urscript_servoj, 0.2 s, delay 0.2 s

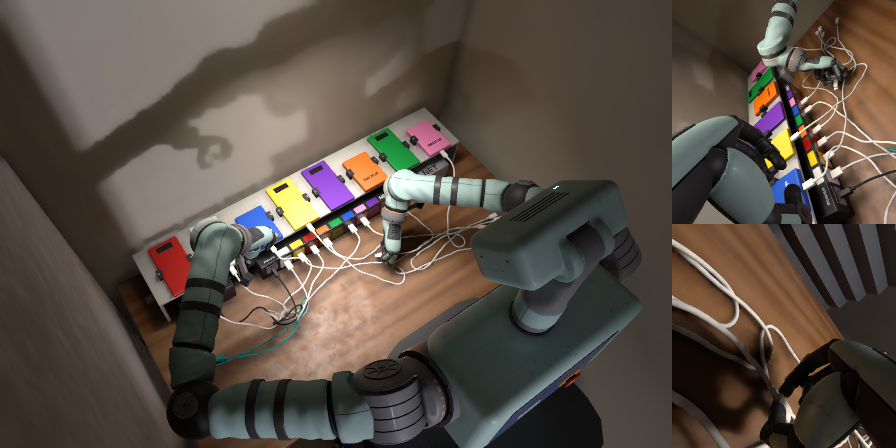R joints 46 30 -54 72 122 -94 -92, 416 -81 816, 15 26 -95, -86 51 0, 2, tips 15 28 90, 16 50 91, 6 37 54. L joints 48 67 -38 103 120 -77 -17, 473 228 1042, 9 2 -100, -26 97 0, 9, tips 15 -24 90, 14 -55 92, 5 -36 62. Torso joints 316. Base. Camera -86 446 2074, 44 -32 -84, -56 -83 2
servoj([0.7993, 0.5253, -0.9413, 1.2571, 2.1280, -1.6441, -1.5971]) # right
rq_move(248) # right
set_thumb([0.015, 0.028, 0.090]) # right
set_index([0.016, 0.050, 0.091]) # right
set_middle([0.006, 0.037, 0.054]) # right
servoj([0.8442, 1.1705, -0.6574, 1.7979, 2.0881, -1.3500, -0.3040]) # left
rq_move(225) # left
set_thumb([0.015, -0.024, 0.090]) # left
set_index([0.014, -0.055, 0.092]) # left
set_middle([0.005, -0.036, 0.062]) # left
set_torso([0.316])
set_base([0.000, 0.000, 0.0000])

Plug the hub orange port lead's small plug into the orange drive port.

servoj([0.8053, 0.4896, -0.9306, 1.1419, 2.1303, -1.6576, -1.6760]) # right
rq_move(255) # right
set_thumb([0.015, 0.034, 0.087]) # right
set_index([0.016, 0.045, 0.089]) # right
set_middle([0.006, 0.038, 0.052]) # right
rq_move(226) # left
set_thumb([0.015, -0.023, 0.091]) # left
set_middle([0.005, -0.036, 0.063]) # left
set_base([0.000, 0.000, 0.0001])
